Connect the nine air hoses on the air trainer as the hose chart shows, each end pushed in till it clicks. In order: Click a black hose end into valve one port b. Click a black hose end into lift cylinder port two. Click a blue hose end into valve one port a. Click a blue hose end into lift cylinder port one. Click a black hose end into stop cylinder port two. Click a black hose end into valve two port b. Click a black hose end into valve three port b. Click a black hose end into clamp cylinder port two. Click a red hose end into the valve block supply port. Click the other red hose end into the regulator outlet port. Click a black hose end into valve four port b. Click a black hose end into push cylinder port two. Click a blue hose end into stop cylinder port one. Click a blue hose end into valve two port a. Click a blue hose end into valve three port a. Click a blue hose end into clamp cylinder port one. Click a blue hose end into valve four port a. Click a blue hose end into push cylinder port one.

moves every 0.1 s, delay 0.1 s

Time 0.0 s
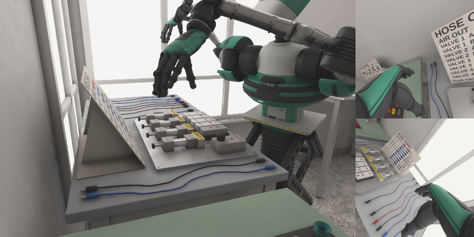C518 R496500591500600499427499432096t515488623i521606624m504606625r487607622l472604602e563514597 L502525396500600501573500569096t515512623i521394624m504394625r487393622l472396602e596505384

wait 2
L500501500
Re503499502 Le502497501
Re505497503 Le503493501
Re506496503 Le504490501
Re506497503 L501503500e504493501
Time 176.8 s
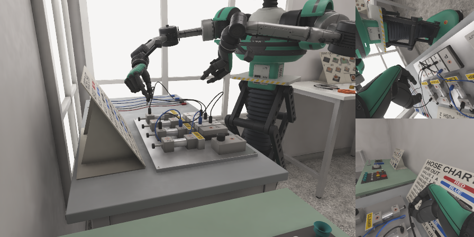C518 R477546454548578460453485413001t516536624i516558626m507545563r490543556l478541551e489496572 L529532472428565522441459430014t515474624i515433625m507457574r490460566l479461559e629497438

R530520457505492492500
R529527465508492495500
R525531474509494497500
R516529485507497499500 L500499501
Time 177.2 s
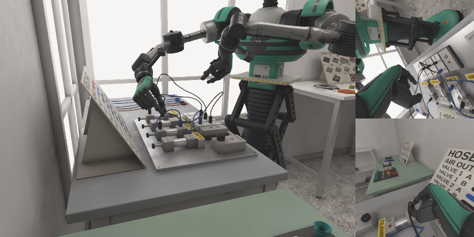C518 R489556439559576474462498407001t516535624i516558626m507545563r490543556l478541551e497502551 L529532472428565523441459430014t515474624i515433625m507457574r490460566l479461559e629497438

R509525494503499500500
R503518500t501516494i503484494
R501513501t500514495i502486495
R500507500t500509497i501491497
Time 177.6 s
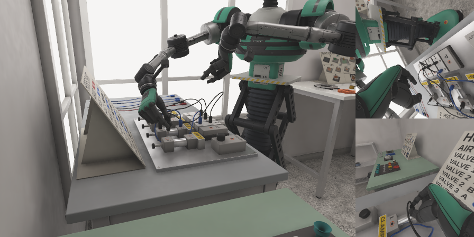C518 R491565438560577477463500407001t515535624i516558626m507545563r490543556l478541551e501506546 L529532472428565523441459430014t515474624i515433625m507457574r490460566l479461559e629497438

Rt501510497
R500501500
hold
hold
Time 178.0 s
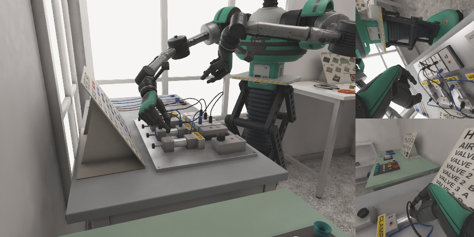C518 R491566438560577476463500407001t514535624i516559626m507545563r490543556l478541551e501507546 L529532472428565523441459430014t515474624i515433625m507457574r490460566l479461559e629497438

hold
hold
R496500499499500495500
R494501498499500490500
R496504499499500492500
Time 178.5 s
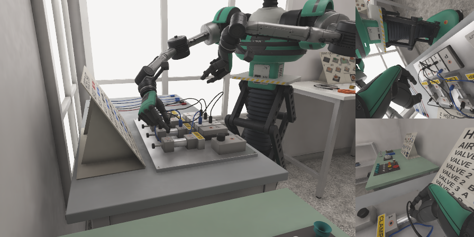C518 R490566438563574476463501407001t514535624i516559626m507545563r490543556l478541551e504509543 L529532472428565523441459430014t515474624i515433625m507457574r490460566l479461559e629497438

R499504499
hold
R500500500
hold
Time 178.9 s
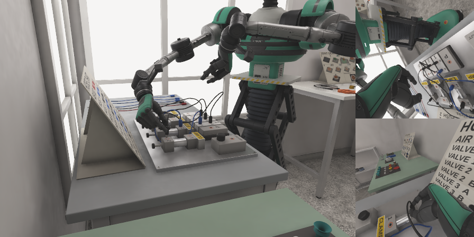C518 R490567437567570475463502407001t514535624i516559626m507545563r490543556l478541551e506510541 L529532472428565523441459430014t515474624i515433625m507457574r490460566l479461559e629497438

hold
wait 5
R501500500
hold
R501502500
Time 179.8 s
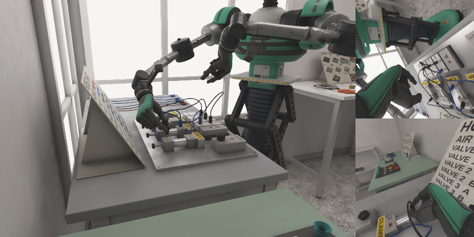C518 R490567437566571475463502407001t514535624i516559626m507545563r490543556l478541551e506510541 L529532472428565523441459430014t515474624i515433625m507457574r490460566l479461559e629497438

R500503500t503511497m500500501r500500501
R501503500
R500502500
R500502500
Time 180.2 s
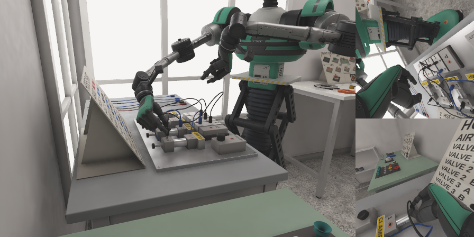C518 R490568437566571475463502407001t515536624i516559626m507545564r490543557l478541551e507510540 L529532472428565523441459430014t515474624i515433625m507457574r490460566l479461559e629497438

R500503500i502490497
Rt501513496i502488497m500500499r500500499
Rt500511496i502490497
Rt500510497
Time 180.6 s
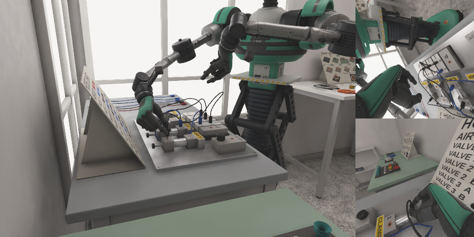C518 R490569437566571475463502407001t516536624i516560627m507545563r490543556l478541551e507510539 L529532472428565523441459430014t515474624i515433625m507457574r490460566l479461559e629497438

hold
hold
R500501502498500498500t501513496i502486496
R499501504495500497500t501514495i502485495
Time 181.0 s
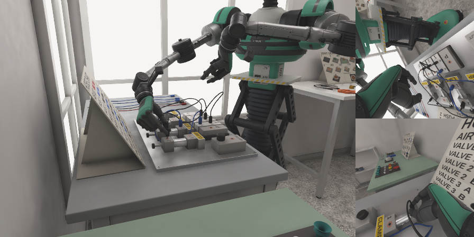C518 R490569437567570475463501407001t515536624i516559627m507545563r490543556l478541551e508511540 L529532472428565523441459430014t515474624i515433625m507457574r490460566l479461559e629497438

Rt501516494i502484494
R499502502t502518493i502481493
Rt503521492i503479492
R500503501t503518493i503481493
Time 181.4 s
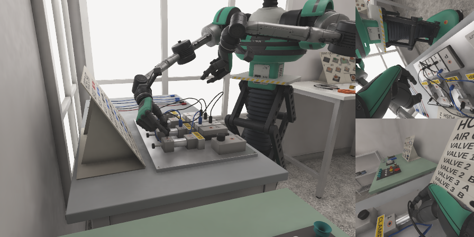C518 R490569438568568472463499407000t515536624i516559626m507545563r490543556l478541551e508512540 L529532472428565523441459430014t515474624i515433625m507457574r490460566l479461559e629497438

R501503501t503520492i504479492
R501504501t502523491i503476490
R500504501500500500500t503525489i503473488
R500504500t503527488i502471486
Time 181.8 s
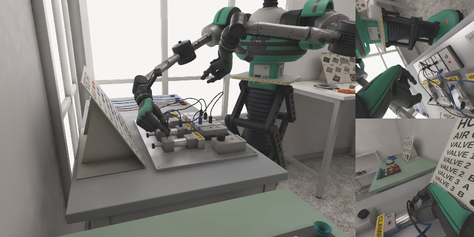C518 R490570438568567472463498407000t516537624i518559627m507545563r490543556l478541551e508512540 L529532473428565523441459430014t515474624i515433625m507457574r490460566l479461559e629497438

R500506500
R500507501
R501506501i506471487
hold
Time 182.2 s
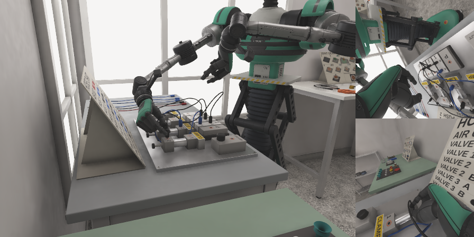C518 R490570438568567471463498407000t515537624i516559626m507545563r490543556l478541551e509513539 L529532472428565523441459430014t515474624i515433625m507457574r490460566l479461559e629497438

hold
hold
R500508502t504529487i506470486
R500511503t503529486i506469485
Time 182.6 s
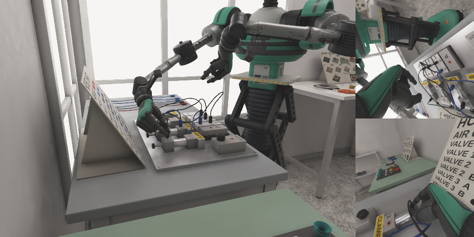C518 R490570438568567471463498407000t516537624i516559626m507545563r490543556l478541551e509513539 L529532472428565523441459430014t515474624i515433625m507457574r490460566l479461559e629497438

R501513503t503530486
R501513503t501529486
R502514503
R502515503t500527488i506467484
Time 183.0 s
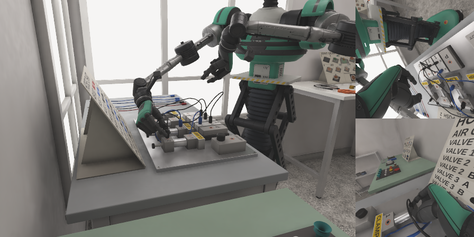C518 R489572438568567471463498407000t518538624i516560627m507545563r490543556l478541551e511513537 L529532473428565522441459430014t515474624i515433625m507457574r490460566l479461559e629497438

R502512502
R502512502
R503512502
hold
